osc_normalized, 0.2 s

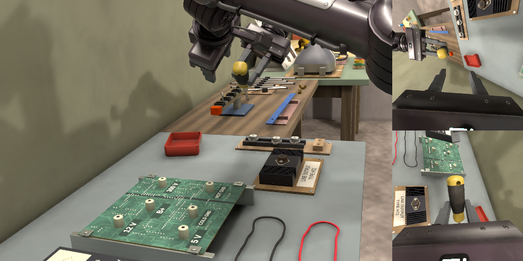R 526 -155 211, 50 53 -68, 86 -28 42, 32. L 560 -6 265, 11 -81 -57, 43 56 -71, 52. Base. Camera 421 832 397, 21 -93 -30, -98 -20 -8

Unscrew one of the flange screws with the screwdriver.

[-0.003, 0.001, 0.002, 0.000, 0.000, 0.000, 0.98, -0.069, -0.129, -0.004, -0.004, -0.005, -0.072, 0.06, 0.000, 0.000, 0.000]
